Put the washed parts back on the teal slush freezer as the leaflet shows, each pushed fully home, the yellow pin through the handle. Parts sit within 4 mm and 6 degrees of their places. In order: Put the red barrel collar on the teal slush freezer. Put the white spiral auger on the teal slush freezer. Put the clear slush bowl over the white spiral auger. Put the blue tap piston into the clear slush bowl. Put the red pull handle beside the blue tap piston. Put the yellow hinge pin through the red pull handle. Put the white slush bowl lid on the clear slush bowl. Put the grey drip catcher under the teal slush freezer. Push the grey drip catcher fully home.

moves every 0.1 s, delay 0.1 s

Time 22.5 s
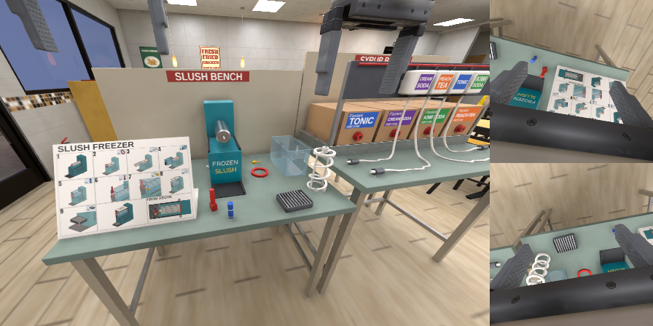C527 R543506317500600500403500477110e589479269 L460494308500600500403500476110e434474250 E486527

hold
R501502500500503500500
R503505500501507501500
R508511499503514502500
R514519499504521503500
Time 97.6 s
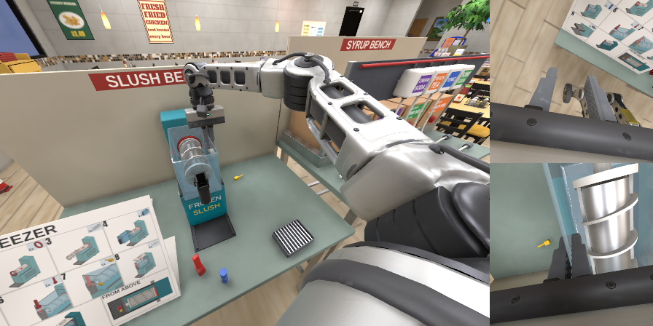C537 R471575369504600491409500460004e531518336 L382556218487594532578490562038e407537138 E461537

hold
hold
R499500504
R500504504501500501522
R500505504
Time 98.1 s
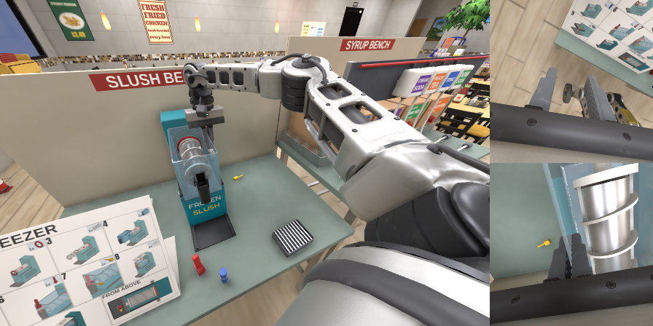C537 R471575369504600491409500459004e530519336 L382556218487594532578490562038e406537138 E461537

hold
hold
R501500499
hold
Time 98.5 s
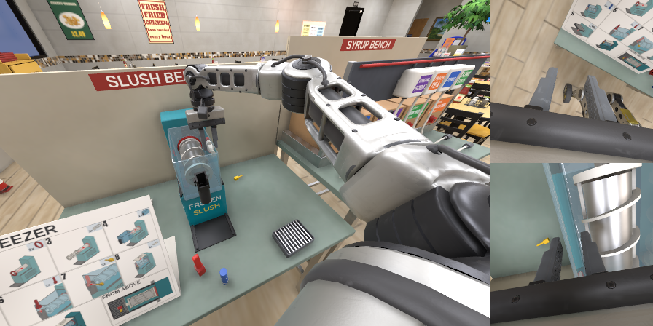C537 R471576370503600492409500459026e530519336 L382556218487594532578490562038e407537138 E461537

hold
hold
hold
R500493500
R500485500
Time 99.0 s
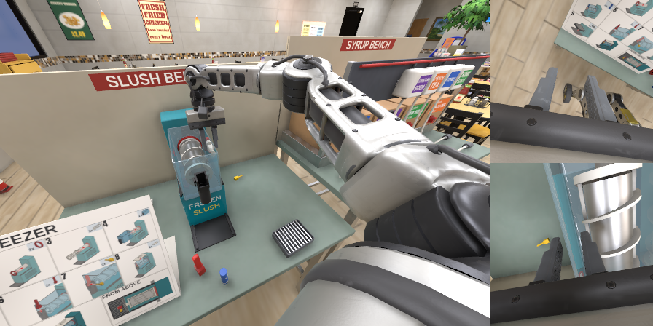C537 R471576370503600492409500459026e530519336 L382556218487594532577490562038e407537138 E461537

R499473500
R499464499500500500503
R495460495
R490463488500501500506
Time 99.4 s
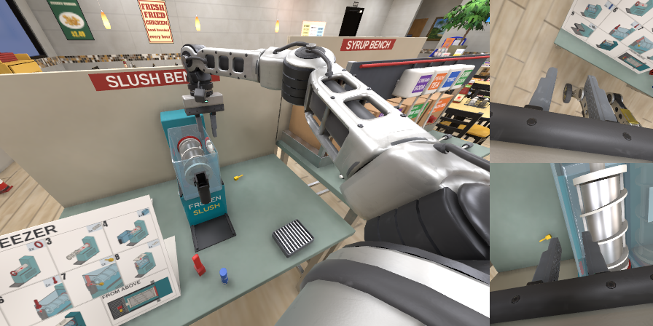C537 R471563370503600492409500460029e530515335 L382556218487594532578490562038e407537138 E461537

R481472472500503499500
R474482457500505499507e493483492
R476494447501506500500
R482504444501507500506
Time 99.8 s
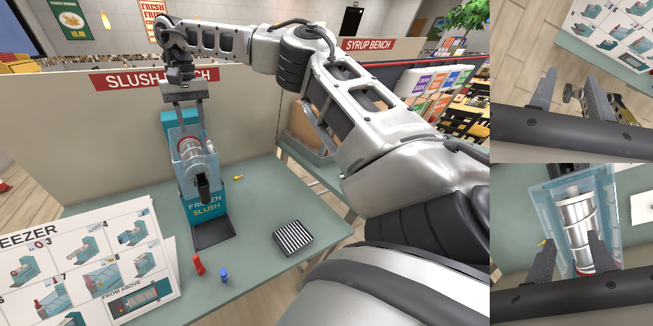C537 R462553356504600493407501464042e526508332 L382556218487594532578490562038e407537138 E461537

R490514443500508500500
R494520443500508500506
R499525444501508501500e507497500
R502530446501508501506e504498500
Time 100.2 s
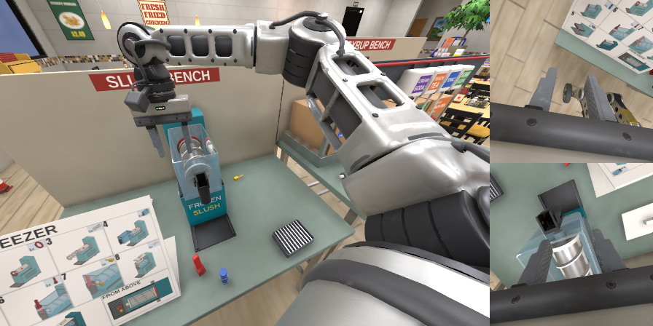C537 R458559331503600494403501475054e528506331 L382556218487594532578490562038e407537138 E461537

R507534449500509500500e502502501
R509537451500508500506e499503501 L500500500
R512540454500508501500
R515542457500508501504
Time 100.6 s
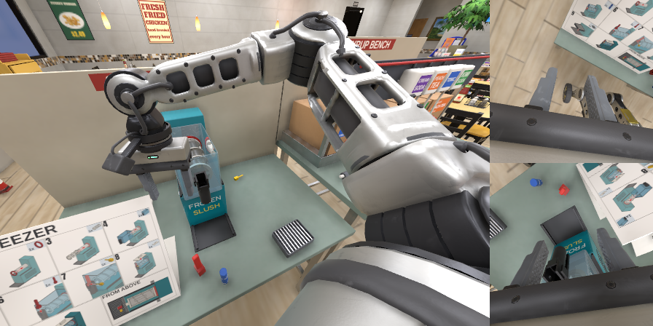C537 R461574310501600496401501487066e529505331 L382556218487594532578490562038e407537138 E461537

R519544462500508500500
R522546467500508500500
R525548474500508500500e492513503
R529549482500507501500e496515504
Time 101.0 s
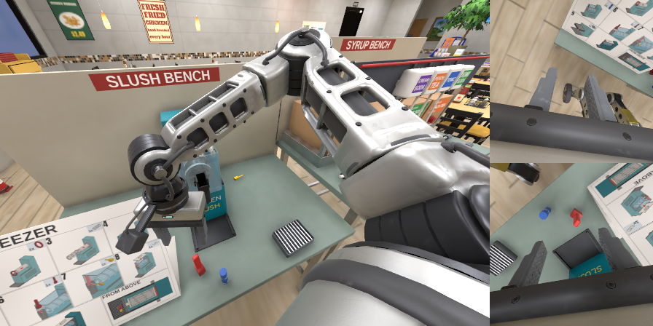C537 R469593294501600496400501499070e525509332 L382556218487594532578490562038e407537138 E461537

R532548493501506501500
R533544503500506500500
R527533508500504500500e520525511
R519521509e520523508
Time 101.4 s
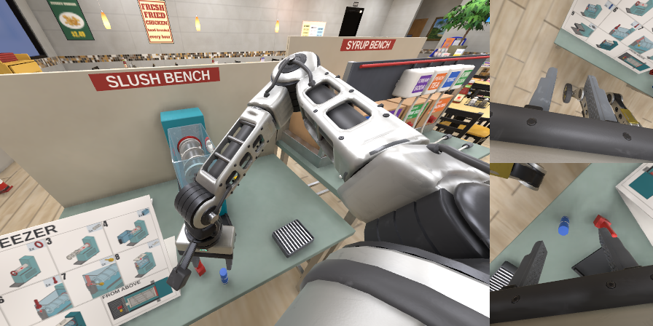C537 R483613292500600497400500508070e526518335 L382556218487594532578490562038e407537138 E461537

R509510506e514514505
hold
hold
R500499501
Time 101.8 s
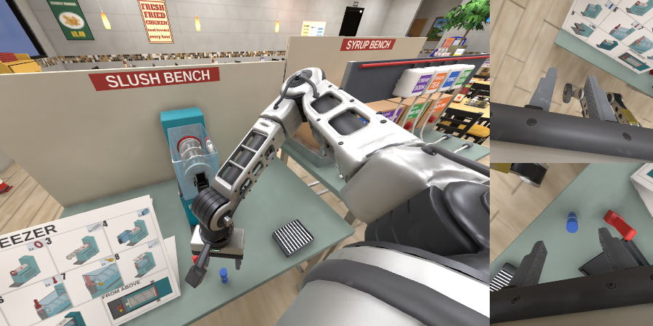C537 R486617294499600497400500509070e532524337 L382556218487594532578490562038e407537138 E461537

R500500501
R499504501
R499509500e499512501
R499516500e501523502
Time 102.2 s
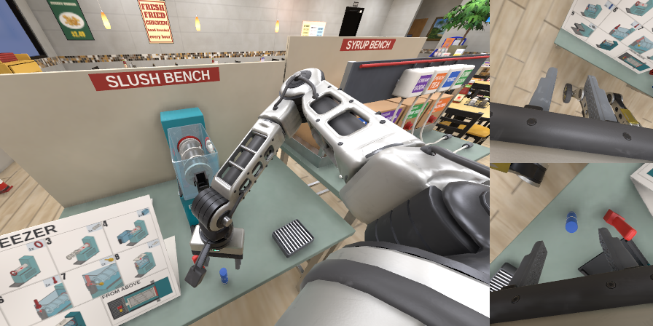C537 R486618294500600497400500508070e532525337 L382556218487594532577490562038e407537138 E461537

R500522500e500523502
R500525500e500525501 Le500499500
R500524500e501525500
R500518501e502518500
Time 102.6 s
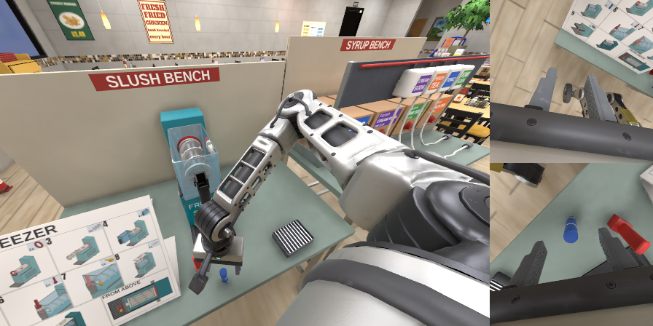C537 R486628294500600497400500509070e532534338 L382556218487594532577490562038e407536138 E461537

R500511500e500511499 Le498503503
R500506500
hold
R500500500
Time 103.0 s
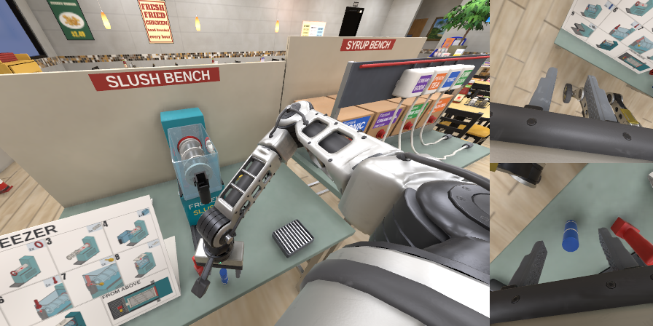C537 R486632294500600497400500509070e532540338 L382556218487594532578490562038e406537138 E461537

hold
R500500500500500500460
R500500500500500500460
R500500500500500500460
R500500500500500500470
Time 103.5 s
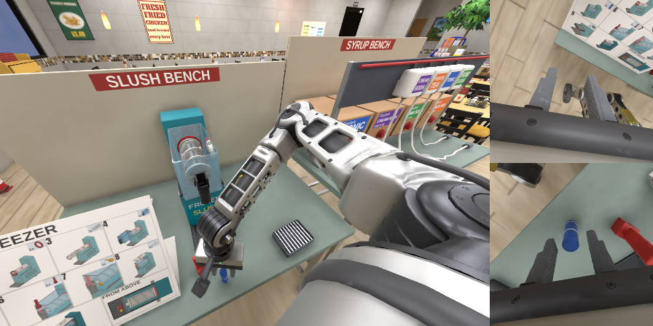C537 R486632294499600497400500509030e532540338 L382556218487594532578490562038e406537138 E461537

hold
hold
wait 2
R500493500
R498484499
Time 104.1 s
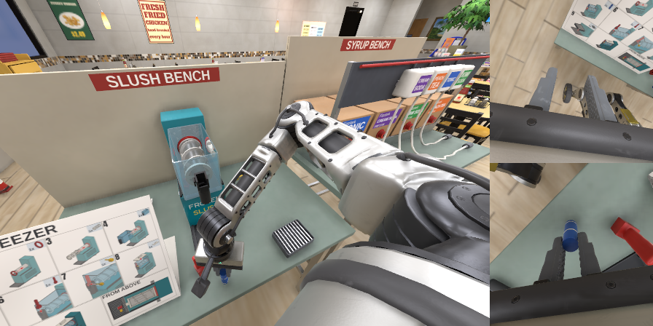C537 R486632294499600497400500509019e532540338 L382556218487594532578490562038e406537138 E461537

R489473492
R479464486
R471456485500498500500
R466451488500497500500
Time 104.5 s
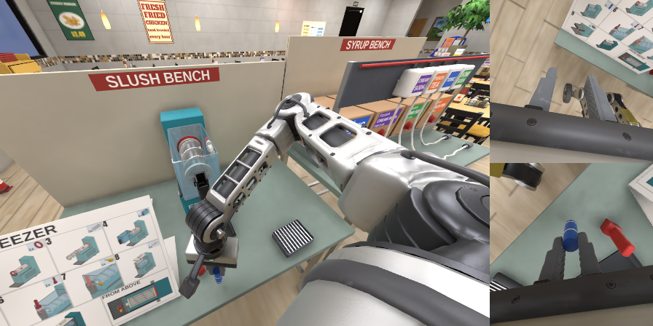C537 R481621291499600497400500509019e529535337 L382556218487594532577490562038e406537138 E461537

R467448496499497500500e480469491
R470446503499496500500
R473445511499496500500
R476446518499496500500
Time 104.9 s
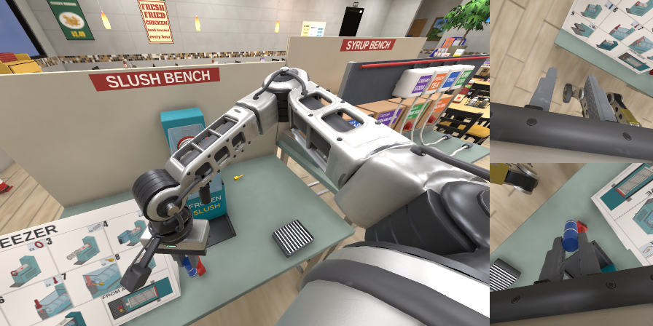C537 R467599289499600497400500504019e521522334 L382556218487594532578490562038e406537138 E461537

R480447525499496500500
R484448530500495500500
R489451536500495500500
R494455542500495500500
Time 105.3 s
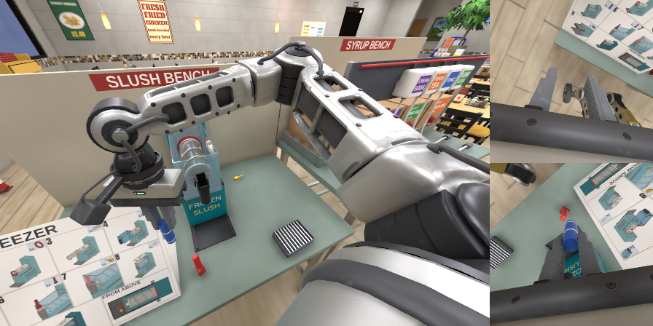C537 R459576299500600496400500497019e523513333 L382556218487594532578490562038e406537138 E461537

R502462548500495500500
R510471552500495500500e520494502
R520487553500496500500e526500504
R527501550500496500500e529507506
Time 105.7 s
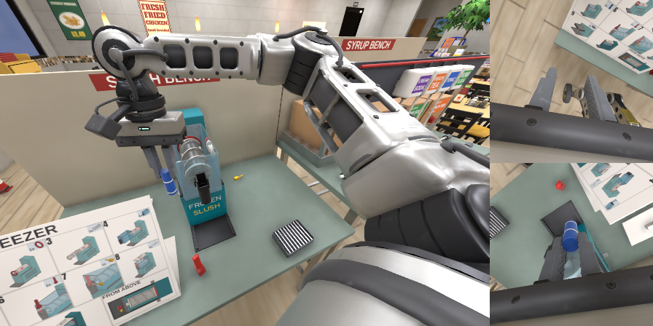C537 R459559319500600495401500490019e530510333 L382556218487594532578490562038e407537138 E461537

R526509537
R519511522
R509508509
hold
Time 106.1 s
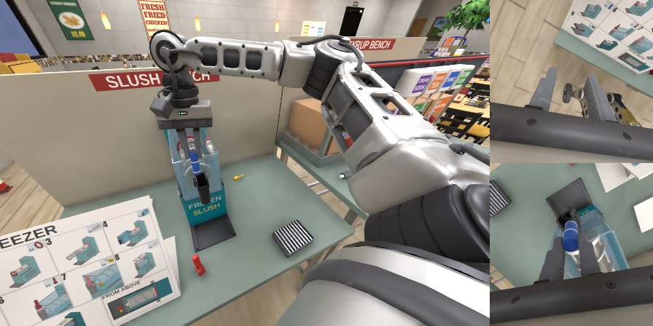C537 R469561335500600495401499486019e541513335 L382556218487594532578490562038e406537138 E461537

R500500500
hold
hold
hold
R500505499502499500500
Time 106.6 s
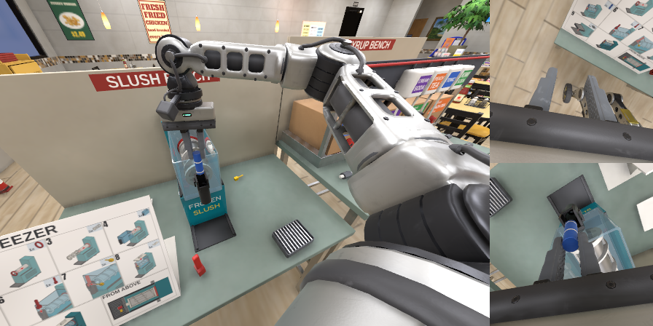C537 R470562336500600495401500486019e542514335 L382556218487594532577490562038e407537138 E461537

R500511498503498500500
R500516498
R500518499501500500500
R500519500
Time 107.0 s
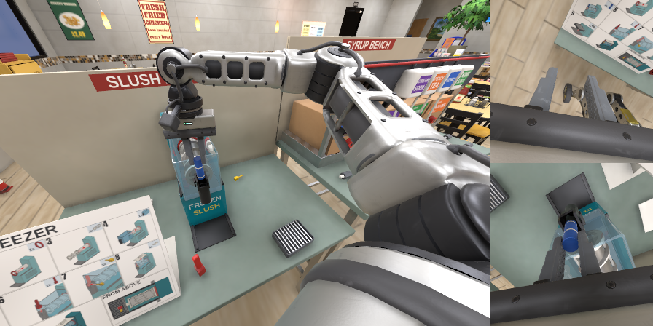C537 R470567335500600498401500484019e542515336 L382556218487594532577490562038e407537138 E461537

R500517500
R500515500
R500513500
R500512500
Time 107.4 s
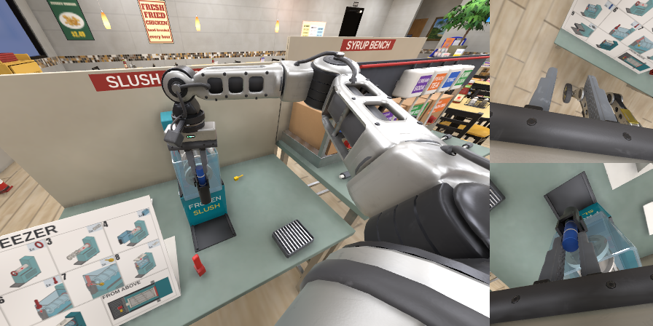C537 R470574335500600498401500484019e542518337 L382556218487594532578490562038e407537138 E461537

R500512500
R500508500
hold
hold
R500504502
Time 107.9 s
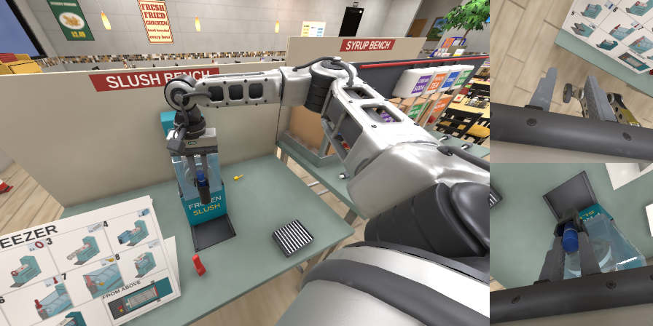C537 R470577336500600498401500484019e542520337 L382556218487594532578490562038e406537138 E461537

R500505503500500500514
hold
hold
R499505504
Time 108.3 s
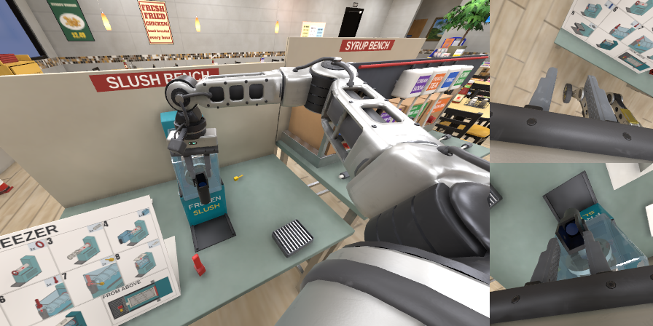C536 R470577336500600499401500484032e542520338 L382556218487594532578490562038e406537139 E461537

hold
hold
R499498503
R500489502
R500474499e500487497
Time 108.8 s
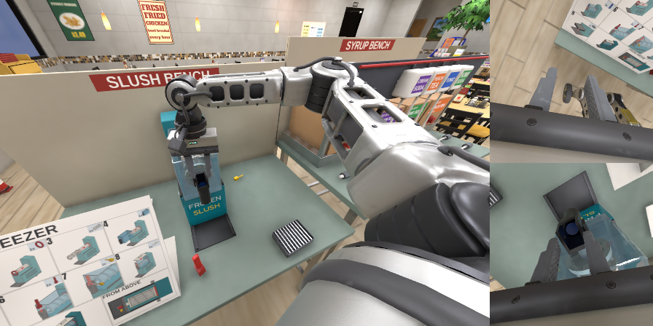C537 R471577336501600498401500484032e542520337 L382556218487594532578490562038e407537138 E461537

R500462496500500500511e501480495
R501468489500496500500
R500483481500491500510
R498511472499486500500
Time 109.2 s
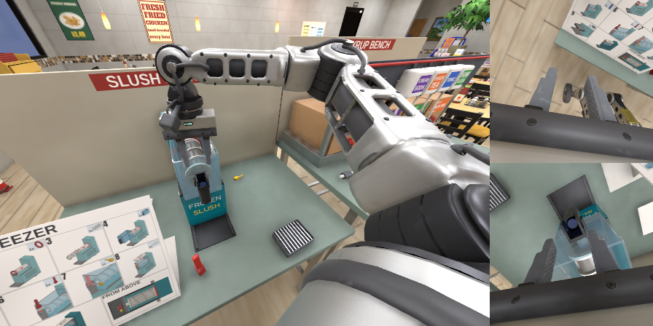C537 R471564332500600499402500480054e543514336 L382556218487594532578490562038e406537138 E461537

R496537465499483500509
R496550464500484499500
R496552465500485500507
R495553467499485500500
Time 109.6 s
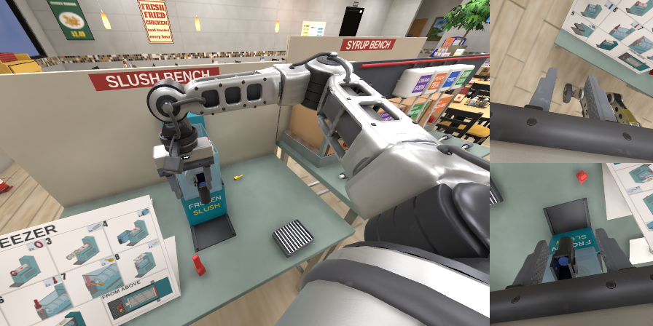C537 R469580318501600499409501458070e539518337 L382556218487594532578490562038e406537138 E461537

R496554469499486500500e479521501
R496554472499486500500
R496552475500487501500
R498542483500490501500
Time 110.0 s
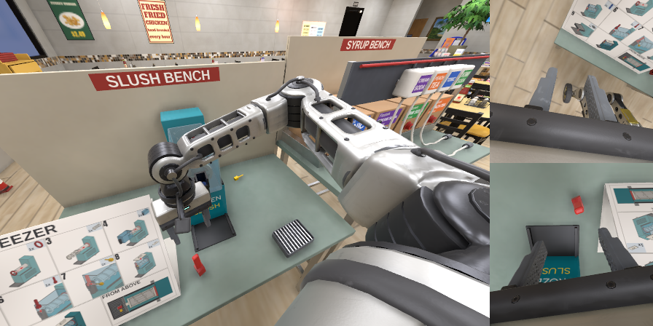C537 R467603305502600498421500439070e530528337 L382556218487594532577490562038e406537138 E461537

R499528491500493500500
R499514497
hold
R500500500
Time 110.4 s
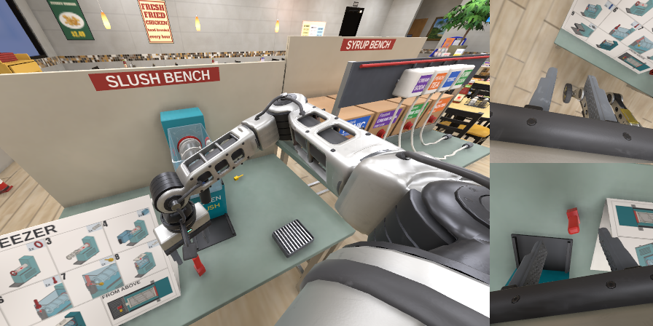C537 R467613301502600498426500433070e525535336 L382556218487594532578490562038e406537138 E461537

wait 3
R500504500
R500509501
R500517501
R500522500
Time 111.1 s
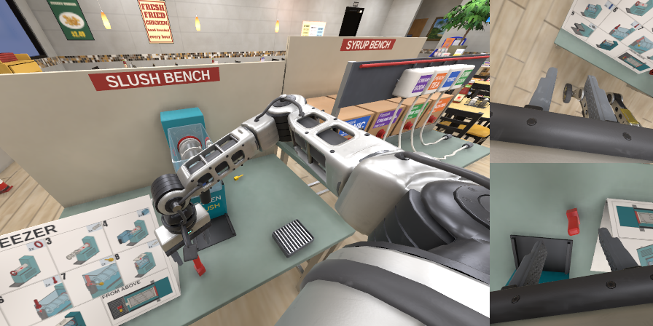C537 R467615301502600498426500433070e525536336 L382556218487594532578490562038e406537138 E461537

R500524499
R500524500500499501500
R500519500
R500512500500500500500
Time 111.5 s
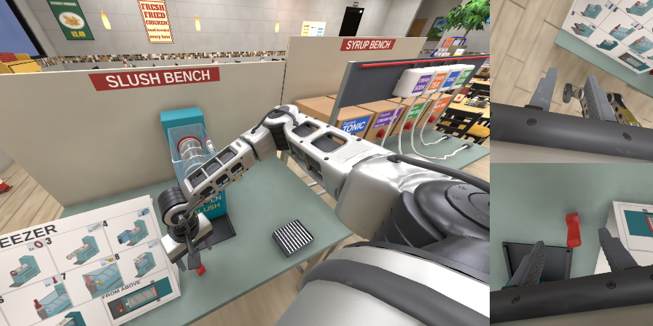C537 R467625301502600498426500432070e523542336 L382556218487594532577490562038e406537138 E461537

hold
R500502500
hold
R500500500
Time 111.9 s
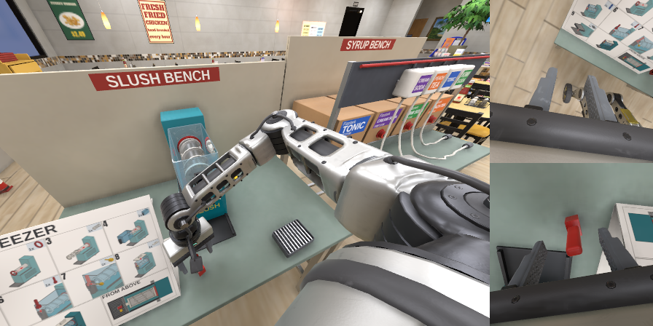C537 R467628301502600498426500432070e523544335 L382556218487594532578490562038e406537138 E461537

R500499500500500500460
R500499500500500500460
R500500500500500500460
R500500500500500500471
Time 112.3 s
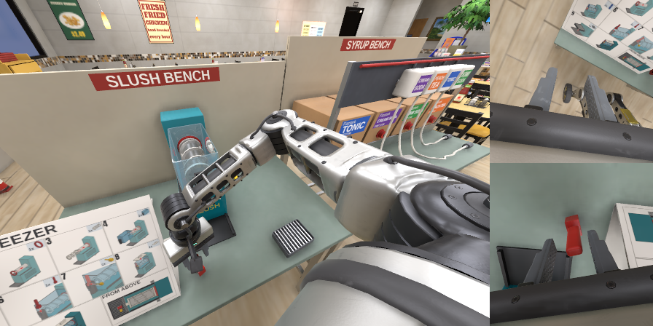C537 R467628301502600498426500432029e523544335 L382556218487594532578490562038e406537138 E461537

hold
hold
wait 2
R500494500
R500485500
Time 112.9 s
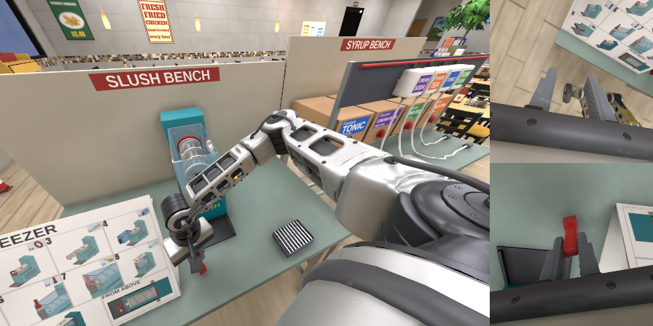C537 R467628301502600498426500432017e523544335 L382556218487594532578490562038e406537138 E461537

R499469500e504480503
R500455500e505472503
R500445501e509468503 Le500499500
R502441501e512468502
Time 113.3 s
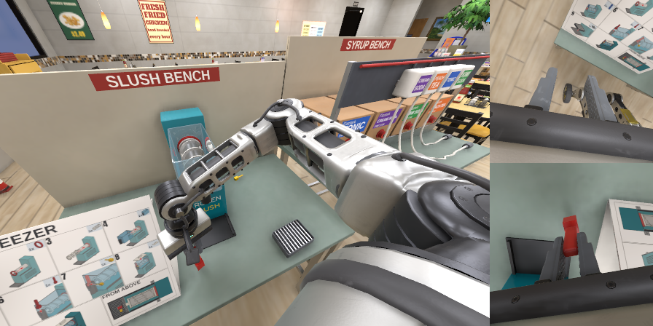C537 R466616301501600498426500432017e525536336 L382556218487594532578490562038e406537138 E461537

R502439501e511469500
R503439501e510470498
R504439503e512470497
R505439504e513472496
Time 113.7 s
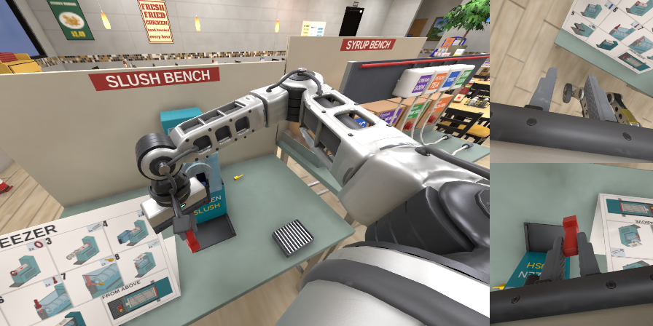C537 R467590302501600498426500432017e529523336 L382556218487594532578490562038e406537138 E461537

R506439506499501500500e512473494
R507440508499503500500
R509442513500506499500
R511448521500510499500
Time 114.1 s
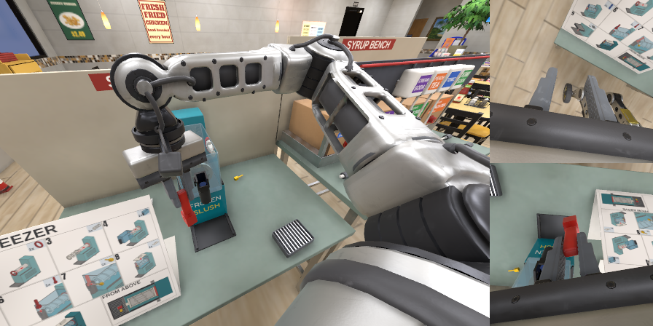C537 R470563304501600497425499434017e536511334 L382556218487594532578490562038e406537138 E461537

R510467535499515499500
R506489548499518499500
R498511552499515499500e507508503
R491525548500511500500e499511504
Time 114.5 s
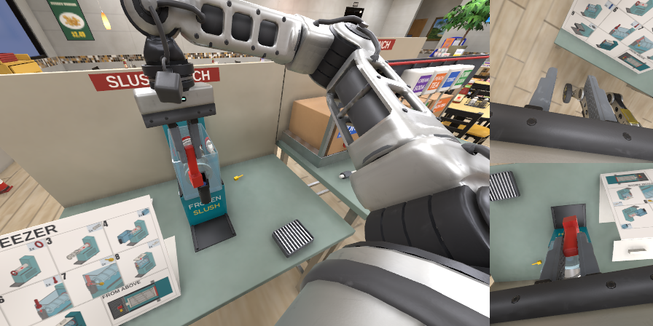C537 R474548318502600496413499450017e543508334 L382556218487594532578490562038e406537138 E461537

R489525537501507500500
R491518524
R495510511
hold
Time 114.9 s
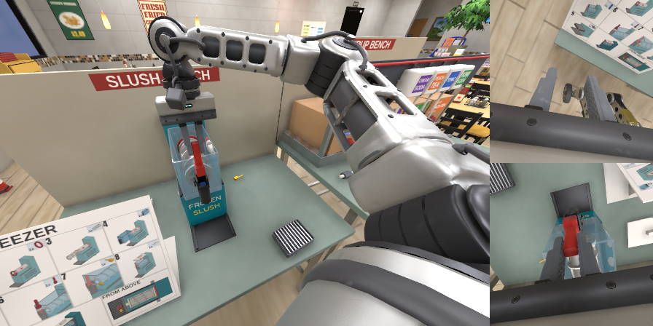C537 R471557334502600495408500460017e541512335 L382556218487594532578490562038e406537138 E461537

R500501500500500500500
hold
R499501500500500499500
R498502498503500495500
